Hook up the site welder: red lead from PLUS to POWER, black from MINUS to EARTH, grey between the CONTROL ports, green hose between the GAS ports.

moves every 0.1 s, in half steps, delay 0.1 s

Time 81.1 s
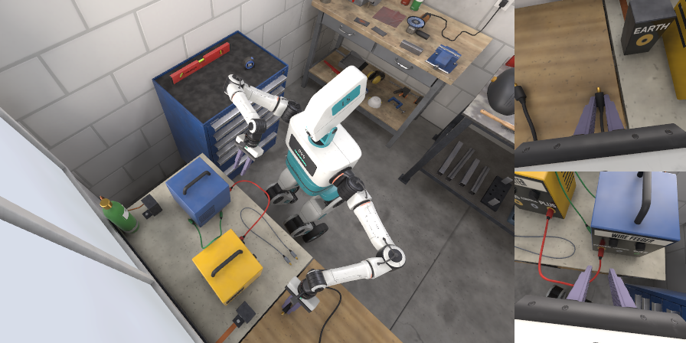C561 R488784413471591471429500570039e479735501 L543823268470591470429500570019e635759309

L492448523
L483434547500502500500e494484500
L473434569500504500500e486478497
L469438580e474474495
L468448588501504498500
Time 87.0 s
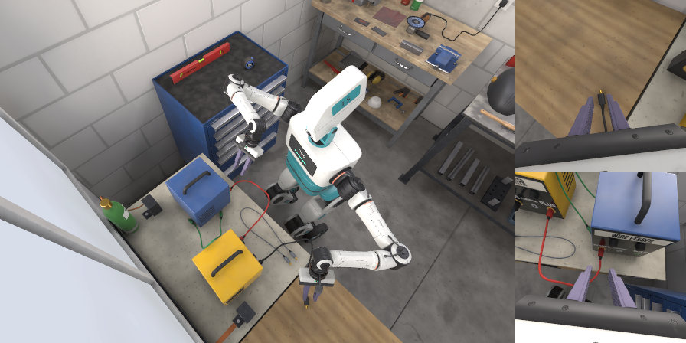C561 R488785413471591471429500570039e479735501 L566808277498591458400500505031e641759311

hold
L499518497
L498538495
L498550495500498500500
L497552497
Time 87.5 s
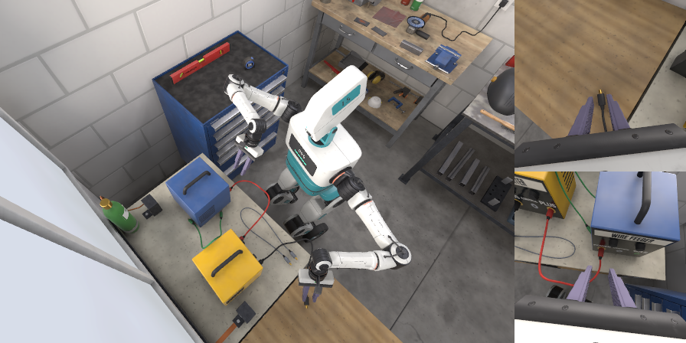C561 R488784413471591471429500570039e479735501 L565812277498591458400500505031e641759311

L498546499
L500534500
L499518502
hold
L500500500
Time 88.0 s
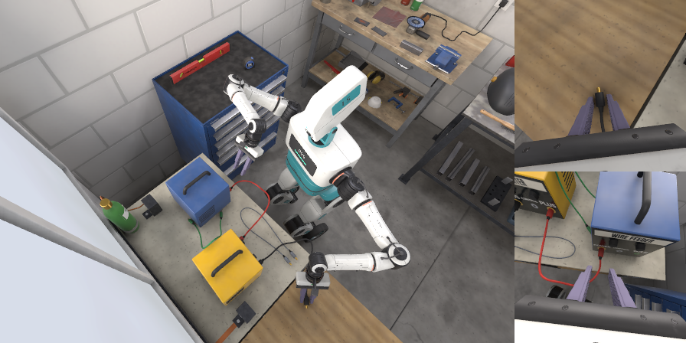C561 R488784413471591471429500570039e479735501 L565823277498591458400500504031e641760311

L500500500500500500469
hold
hold
hold
hold
hold
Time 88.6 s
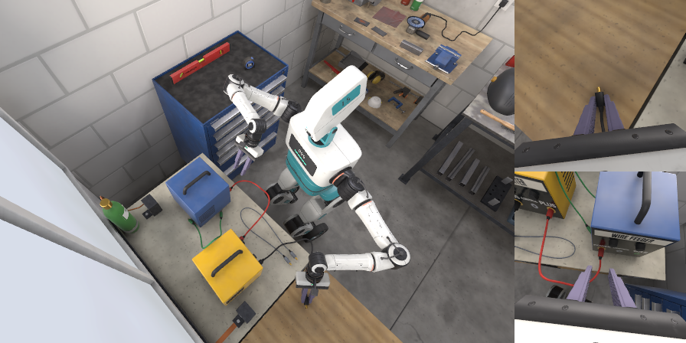C561 R488784413471591471429500570039e479735501 L565823277498591458400500504019e641760311

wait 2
L500472500
L500444500
L489424500499504502500
L473418499499512504500
L443430499502524507500e475474493
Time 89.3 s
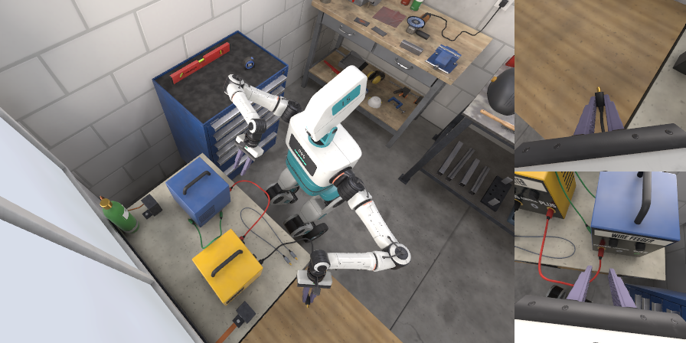C561 R488784413471591471429500570039e479735501 L564812276497591458400499505019e641759311

L413446498502534511500e467470490
L396464500502542513500e459470489
L389480502503544516500
L387490502507546517500
L388498504507546517500
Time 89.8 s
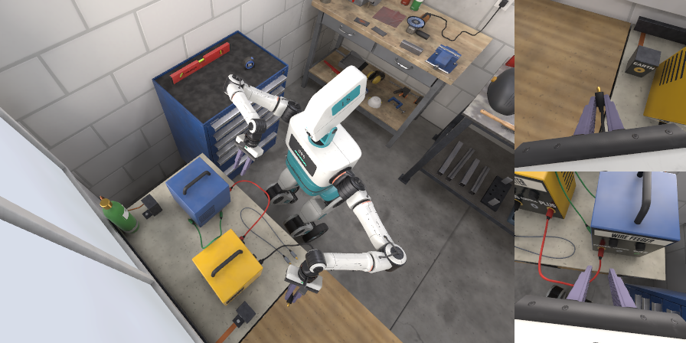C561 R488784413471591471429500570039e479735501 L541799277475590464407489536019e631752308

L392508505507546517500
L400522506507542515500
L433544503507528511500
L470562502504512506500
L492558499501504503500
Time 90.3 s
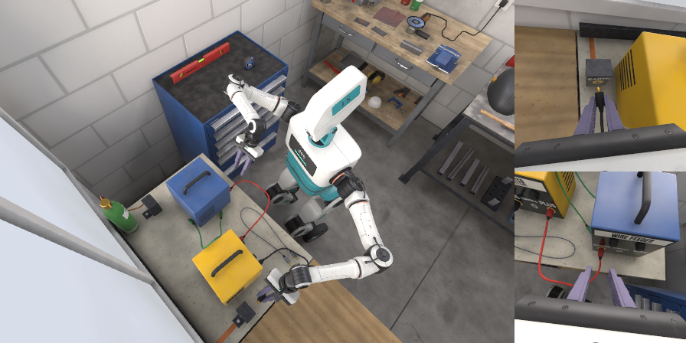C561 R488785413471591471429500570039e479735501 L514803278454588484430475567019e618751306

L500540500
L502520501
hold
hold
L500500500
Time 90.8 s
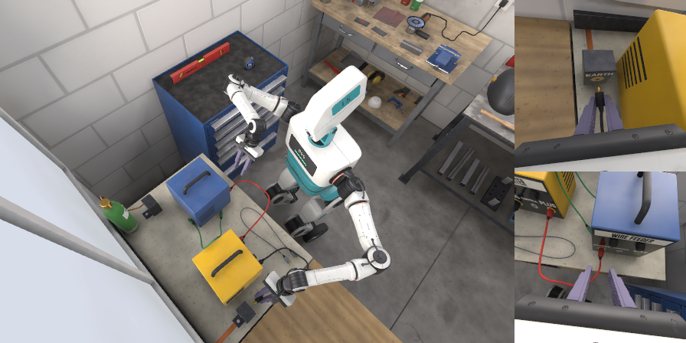C561 R488784413471591471429500570039e479735501 L514813278453587486431474568019e618753306

L498500499
L490500492
L481500482e475488499
L479500482e475490499
L483498483
L486500484497498501500
